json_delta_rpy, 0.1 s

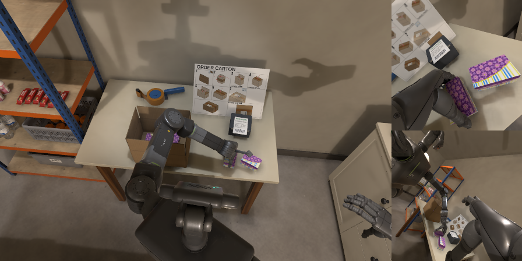R 380 -363 1171, 0 71 -71, 0 71 71, 96, tips 15 -36 106, 21 130 107, 4 131 108, -12 131 105, -30 124 85. L 529 151 836, -6 -10 -99, -94 -33 9, 96, tips 15 13 123, 21 -104 125, 4 -104 125, -12 -105 121, -27 -99 105. Base. Camera -130 -96 2047, 46 34 -82, 60 -80 0

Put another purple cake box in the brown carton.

{"left": {"thumb": {"thumb_x": 0.1, "thumb_y": -3.9, "thumb_z": 1.1}, "index": {"index_x": 0.0, "index_y": 5.5, "index_z": 1.7}, "middle": {"middle_x": 0.0, "middle_y": -1.5, "middle_z": 0.6}, "ring": {"ring_x": 0.0, "ring_y": 1.1, "ring_z": 0.1}}}
